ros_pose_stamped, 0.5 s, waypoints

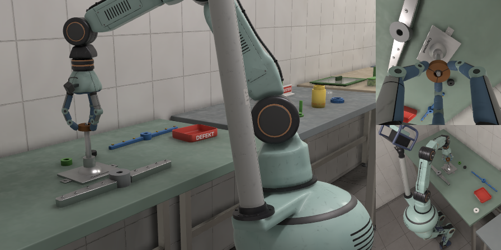R 405 249 145, 2 1 -100, 100 1 2, 43, tips 0 -29 147, 25 14 147, -26 15 147. Base. Camera -616 960 415, 65 -72 -22, -74 -67 -2
pose: {position: {x: 0.4053, y: 0.2488, z: 0.1454}, orientation: {x: 0.704, y: 0.711, z: 0.008, w: 0.003}}
gripper: {position: 0.0425}
thumb: {thumb_x: 0.0000, thumb_y: -0.0288, thumb_z: 0.1467}
index: {index_x: 0.0249, index_y: 0.0139, index_z: 0.1467}
middle: {middle_x: -0.0264, middle_y: 0.0153, middle_z: 0.1465}
base: {forward: 0.0000, left: 0.0000, turn_left: 0.000}

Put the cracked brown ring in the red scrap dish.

pose: {position: {x: 0.4091, y: 0.1937, z: 0.1769}, orientation: {x: 0.709, y: 0.705, z: 0.003, w: 0.004}}
gripper: {position: 0.0275}
thumb: {thumb_x: 0.0000, thumb_y: -0.0172, thumb_z: 0.1428}
index: {index_x: 0.0097, index_y: 0.0058, index_z: 0.1405}
middle: {middle_x: -0.0133, middle_y: 0.0072, middle_z: 0.1415}
base: {forward: 0.0001, left: 0.0000, turn_left: 0.000}
